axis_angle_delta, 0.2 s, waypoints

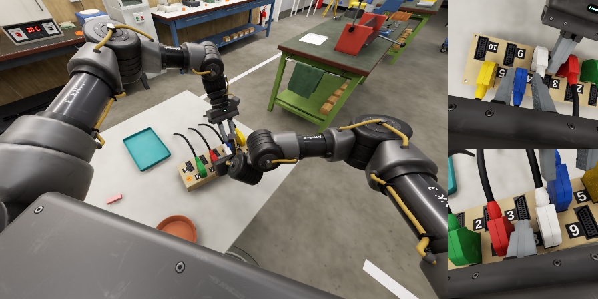R 460 143 57, 51 52 -68, 71 -70 0, 0. L 535 131 113, -35 -39 -85, -75 67 0, 27. Base. Head 17 52. Camera 118 22 574, 59 18 -78, 30 -95 0

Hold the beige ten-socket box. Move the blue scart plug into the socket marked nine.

right position: 0.1 -0.2 -2.0; rotation: -0.74 0.65 0.14 2.0
left position: 0.3 0.1 -2.4; rotation: -0.37 0.93 0.05 0.1
base: 0.0 0.0 0.0
head: -0.1 0.0
